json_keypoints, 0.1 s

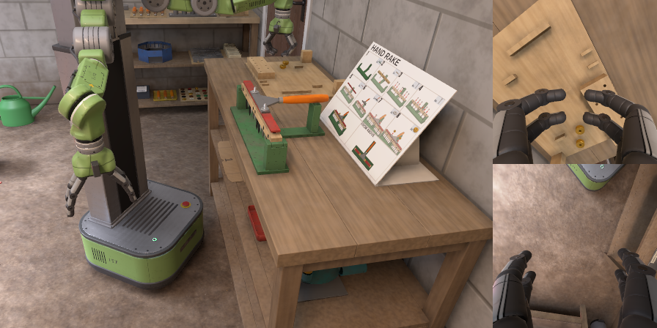R 308 -521 786, 0 0 -100, 67 74 0, 126, tips 18 -74 147, 18 74 147, -18 74 147, -18 -74 147. L 440 425 916, 0 -1 -100, -100 -4 0, 24, tips 18 20 131, 18 -20 131, -18 -20 131, -18 20 131. Base. Camera 916 -1105 1399, -31 79 -54, 92 39 4
{"right": {"points": [307.9, -521.0, 906.3, 259.1, -575.0, 786.1, 356.6, -466.3, 786.4], "thumb": [18.4, -73.9, 146.7], "index": [18.4, 73.7, 146.7], "middle": [-18.4, 73.7, 146.7], "ring": [-18.4, -73.7, 146.7]}, "left": {"points": [439.1, 425.7, 1036.1, 417.7, 423.9, 916.1, 461.3, 425.5, 916.2], "thumb": [18.4, 19.6, 131.1], "index": [18.4, -20.1, 130.8], "middle": [-18.4, -19.9, 130.7], "ring": [-18.4, 19.8, 130.8]}, "base": [0.0, 0.0, 0.000]}

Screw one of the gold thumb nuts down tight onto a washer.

{"right": {"index": [18.4, 73.6, 146.7], "middle": [-18.4, 73.6, 146.7]}, "left": {"points": [429.0, 482.3, 1025.7, 409.0, 475.8, 905.5, 450.8, 489.0, 905.8], "thumb": [18.4, 19.6, 131.2], "index": [18.4, -20.2, 130.8], "middle": [-18.4, -19.8, 130.8], "ring": [-18.4, 19.7, 130.9]}, "base": [-0.1, 0.1, 0.000]}
